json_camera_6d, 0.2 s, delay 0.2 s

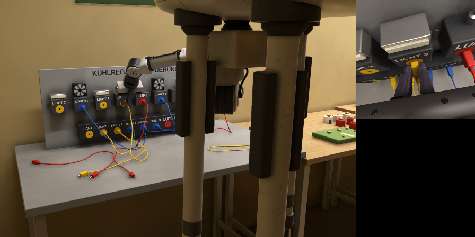R -246 -78 1614, -30 60 74, 89 -10 45, 14. Base. Camera 508, 0 -97 -24
{"arm": {"position": [-0.246, -0.078, 1.614], "rotation": [-0.344, -0.795, 0.500, 0.889, -0.104, 0.446], "gripper": 0.014}, "base": [0.000, 0.000, 0.000]}

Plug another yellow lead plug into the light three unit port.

{"arm": {"position": [-0.245, -0.079, 1.614], "rotation": [-0.338, -0.796, 0.503, 0.893, -0.102, 0.438], "gripper": 0.028}, "base": [0.000, 0.000, 0.000]}
